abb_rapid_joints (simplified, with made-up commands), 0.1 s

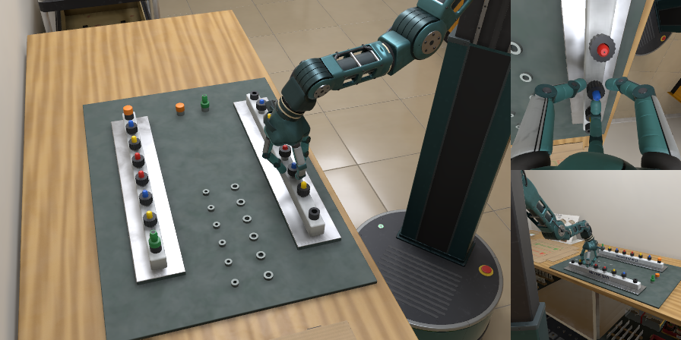R joints 29 35 55 -19 -67 -139, 517 -260 942, -8 16 -98, -40 90 18, 35, tips 0 -26 153, 22 13 153, -22 13 153. Torso joints 840. Base. Camera 1406 199 1804, -64 -40 -66, -54 84 0
MoveAbsJ [28.6,35.1,55.3,-19.4,-67.4,-138.7], v10, fine, tool0;
g_MoveTo 35.1;
Set_thumb [0.0,-26.0,152.8];
Set_index [22.4,12.9,152.6];
Set_middle [-22.2,12.8,152.7];
Set_torso [839.9];
Set_base [0.0,0.0,0.0];

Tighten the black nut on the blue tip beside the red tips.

MoveAbsJ [29.9,33.7,57.6,-7.6,-62.3,-164.9], v500, fine, tool0;
g_MoveTo 35.0;
Set_thumb [0.0,-25.5,152.4];
Set_index [22.6,12.5,152.7];
Set_middle [-22.2,12.7,152.7];
Set_base [0.1,0.0,0.0];
